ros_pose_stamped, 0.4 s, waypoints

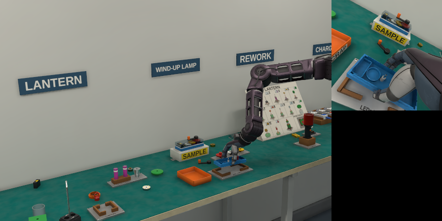R 524 -237 57, 27 6 -96, 24 -97 0, 51, tips 12 8 104, 20 71 106, 5 71 105, -9 36 47, -18 35 43. Base. Camera 1146 1350 737, -20 -95 -25, -98 22 -3
pose: {position: {x: 0.5242, y: -0.2369, z: 0.0574}, orientation: {x: -0.983, y: -0.118, z: -0.139, w: 0.016}}
gripper: {position: 0.0506}
thumb: {thumb_x: 0.0125, thumb_y: 0.0080, thumb_z: 0.1044}
index: {index_x: 0.0195, index_y: 0.0712, index_z: 0.1056}
middle: {middle_x: 0.0052, middle_y: 0.0712, middle_z: 0.1052}
ring: {ring_x: -0.0089, ring_y: 0.0359, ring_z: 0.0472}
little: {little_x: -0.0185, little_y: 0.0351, little_z: 0.0430}
base: {forward: 0.0000, left: 0.0000, turn_left: 0.000}

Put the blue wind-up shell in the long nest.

pose: {position: {x: 0.5239, y: -0.2316, z: 0.0385}, orientation: {x: -0.976, y: -0.165, z: -0.138, w: 0.021}}
gripper: {position: 0.0363}
thumb: {thumb_x: 0.0132, thumb_y: 0.0311, thumb_z: 0.1014}
index: {index_x: 0.0188, index_y: 0.0597, index_z: 0.1047}
middle: {middle_x: 0.0055, middle_y: 0.0585, middle_z: 0.1031}
ring: {ring_x: -0.0090, ring_y: 0.0362, ring_z: 0.0471}
little: {little_x: -0.0179, little_y: 0.0342, little_z: 0.0428}
base: {forward: 0.0001, left: -0.0002, turn_left: 0.001}
